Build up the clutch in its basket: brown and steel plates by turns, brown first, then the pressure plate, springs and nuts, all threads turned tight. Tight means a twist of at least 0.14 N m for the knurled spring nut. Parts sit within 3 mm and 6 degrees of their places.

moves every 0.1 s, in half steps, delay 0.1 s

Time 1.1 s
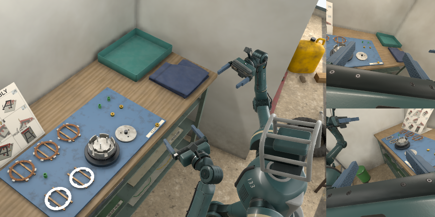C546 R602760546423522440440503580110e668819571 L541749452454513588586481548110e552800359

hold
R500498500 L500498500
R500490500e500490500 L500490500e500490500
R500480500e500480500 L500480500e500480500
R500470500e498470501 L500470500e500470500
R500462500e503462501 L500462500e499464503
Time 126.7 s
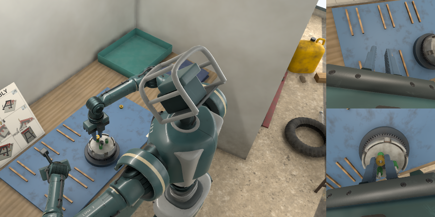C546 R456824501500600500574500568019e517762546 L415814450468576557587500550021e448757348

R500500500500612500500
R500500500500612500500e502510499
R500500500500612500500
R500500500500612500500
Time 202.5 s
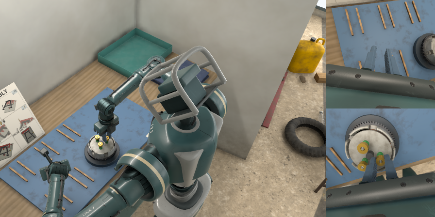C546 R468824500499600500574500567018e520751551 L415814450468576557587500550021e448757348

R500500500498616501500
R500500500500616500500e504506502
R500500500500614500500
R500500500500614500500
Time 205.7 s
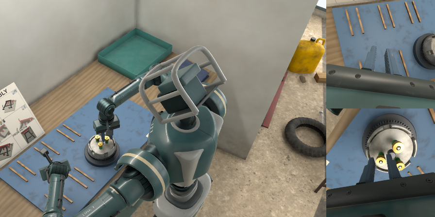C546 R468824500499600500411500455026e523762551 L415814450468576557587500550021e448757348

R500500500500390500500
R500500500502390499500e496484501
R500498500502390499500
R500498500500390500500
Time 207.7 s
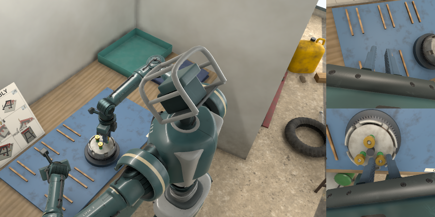C546 R468824500499600500529500596026e520750551 L415814450468576557587500550021e448757348

R500500500
R500500500500502500483
R500500500500508500500
R500500500500520500500
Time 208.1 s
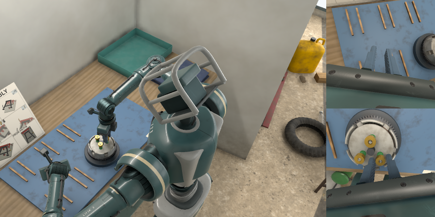C546 R468824500499600500527500596021e520750551 L415814450468576557587500550021e448757348

R500500500500552500500
R500500500498582501500
R500500500498596501500
R500500500500598500500e499504498
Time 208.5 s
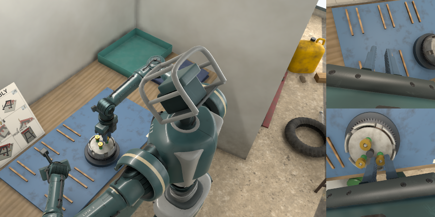C546 R468824500499600500558500581019e520751551 L415814450468576557587500550021e448757348

R500500500500598500500
R500500500500600500500
R500500500498600501500
R500500500498598501500e504508502
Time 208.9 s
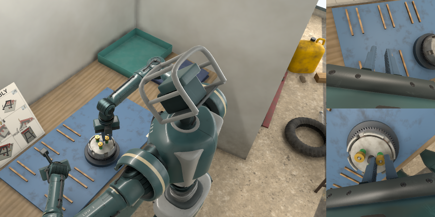C546 R468824500499600500595501532019e521753551 L415814450468576557587500550021e448757348

R500500500500598500500
R500500500500600500500
R500500500500600500500e504508502
R500500500500592500500
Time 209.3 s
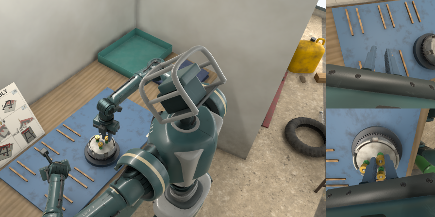C546 R468824500499600501588501453018e521755551 L415814450468576557587500550021e448757348

R500500500500558500500
hold
R500500500500504500500
hold
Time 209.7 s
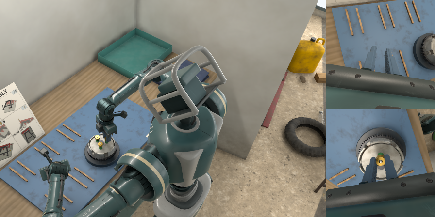C546 R468824500500600501560501420018e521756551 L415814450468576557587500550021e448757348

hold
R500500500500508500500
R500500500500518500500
R500500500498534501500
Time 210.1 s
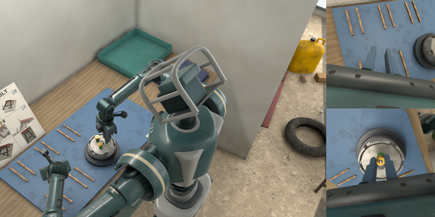C546 R468824500500600501560501420018e521756551 L415814450468576557587500550021e448757348

R500500500498546501500
R500500500500552500500e501500502
R500500500500554500500
R500500500500556500500
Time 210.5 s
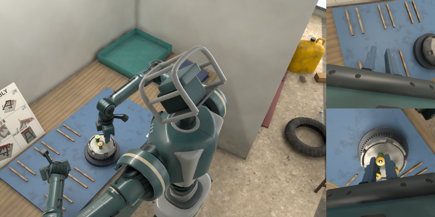C546 R468824500499600500532500405018e522757551 L415814450468576557587500550021e448757348

R502500499500556500500
R502500499500556500500
R502500499500554500500
R502500499500554500500
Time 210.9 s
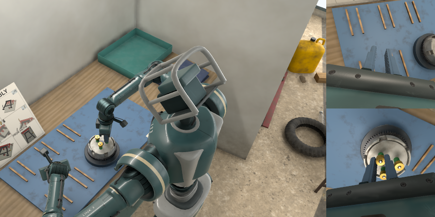C546 R468824500500600500492500400018e522758551 L415814450468576557587500550021e448757348

R502500499500554500500e499500498
R502500499500556500500
R502500499500554500500
R502500499500554500500
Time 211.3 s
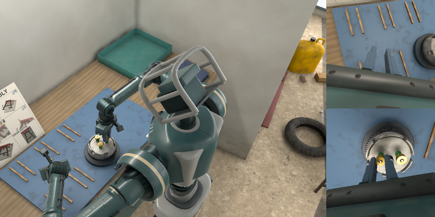C546 R468824500500600500453500412018e522759551 L415814450468576557587500550021e448757348

R502500499500556500500
R502500499500556500500
R500500500500500500500
hold
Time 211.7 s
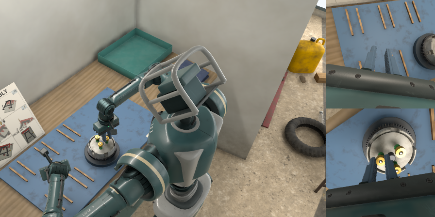C546 R468824500500600501426500432019e522761551 L415814450468576557587500550021e448757348

hold
hold
hold
R500500500500500500500
R500500500500514500500
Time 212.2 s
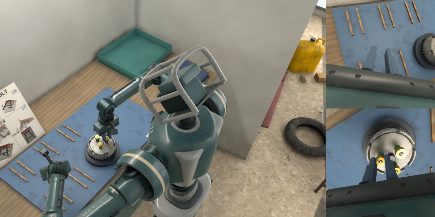C546 R468824500500600500429500429018e522761551 L415814450468576557587500550021e448757348

R500500500500528500500
R500500500500526500500
hold
hold
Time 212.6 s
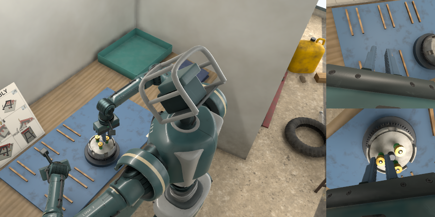C546 R468824500500600500421500439019e523762551 L415814450468576557587500550021e448757348

R501500502500502500515
hold
hold
hold
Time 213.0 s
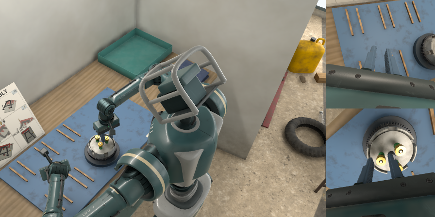C546 R468824500500600500420500440034e523762551 L415814450468576557587500550021e448757348

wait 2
R500480500500480500500
R501460502500458500500
R505460514501428504500e512466518
R509476528504406509500e525468526
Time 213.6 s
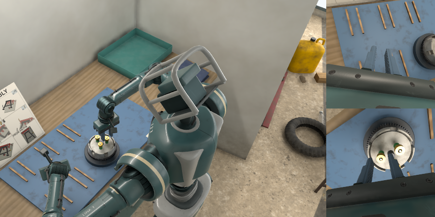C546 R468820500500600500429500429034e523759552 L415814450468576557587500550021e448757348

R515490540506396513500e540476534
R520496547510396515500e553482539
R520498551513396515500e561484541
R520500551516394516500e565480538
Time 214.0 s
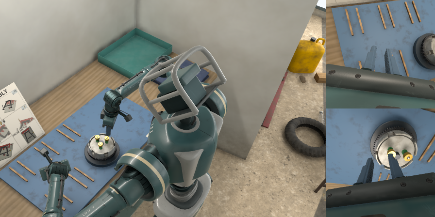C546 R471817508490599502493501400034e531754558 L415814450468576557587500550021e448757348

R519500553520396515500
R519498553525398515500
R520498551529398514500
R520498551532398515500
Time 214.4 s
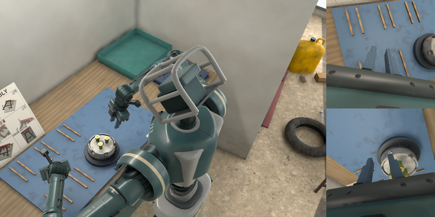C546 R475817519477597503562517423034e544750565 L415814450468576557587500549021e448757348

R521498553535398512500e569476521
R521498553538402513500
R519496553542404512500
R519496553545404513500
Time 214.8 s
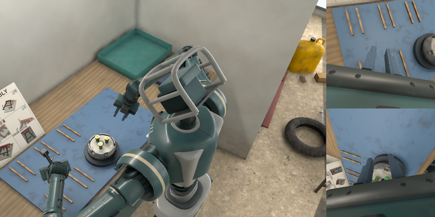C546 R480816530464593505592537490034e559746569 L415814450468576557587500550021e448757348

R521498553548406511500
R521498553553406510500
R521498553556408508500e564484498
R520496554557414510500e564486495
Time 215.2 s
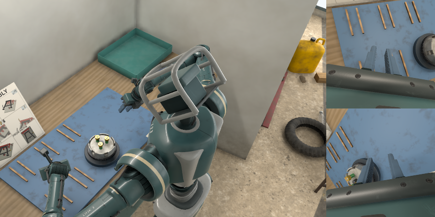C546 R484815541451587507570534562034e574744570 L415814450468576557587500550021e448757348

R520496551553426510500e565494492
R522498550546442510500e563504489
R520496547529466511500e557506488
R516496542518484512500e551508490
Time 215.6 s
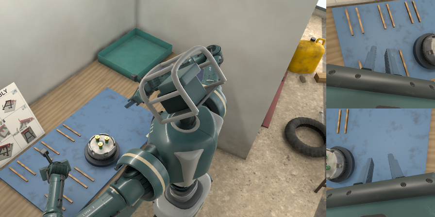C546 R489815552441580510525506597034e587743569 L415814450468576557587500550021e448757348

R511498527507494507500e528502491
hold
hold
hold
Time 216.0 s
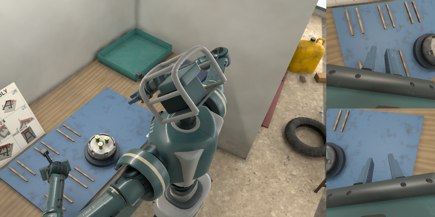C546 R491814557435576511517499599034e594744567 L415814450468576557587500550021e448757348

hold
hold
hold
hold
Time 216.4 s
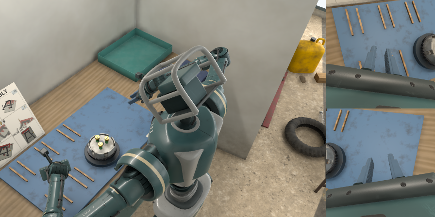C546 R491814557436576511517500599034e594744567 L415814450468576557587500550021e448757348

hold
hold
hold
hold
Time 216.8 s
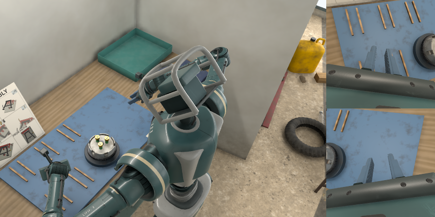C546 R491814557436576511517500599034e594744567 L415814450468576557587500550021e448757348

done
